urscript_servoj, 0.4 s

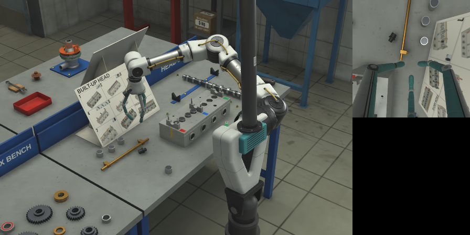R joints 117 19 -114 82 113 -78 73, 677 -64 115, -1 0 -100, 96 -28 0, 43, tips 0 -28 199, 24 14 200, -24 14 200. Torso joints 279. Base. Camera -820 1219 1388, 58 -60 -54, -72 -69 -2
servoj([2.0459, 0.3310, -1.9825, 1.4388, 1.9683, -1.3617, 1.2717])
rq_move(192)
set_thumb([0.000, -0.028, 0.199])
set_index([0.024, 0.014, 0.200])
set_middle([-0.024, 0.014, 0.200])
set_torso([0.279])
set_base([0.000, 0.000, 0.0000])

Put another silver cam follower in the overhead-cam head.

servoj([1.9369, 0.0219, -1.9330, 1.1196, 1.9659, -1.3790, 1.2259])
set_index([0.024, 0.014, 0.199])
set_torso([0.278])
set_base([0.000, 0.000, 0.0001])
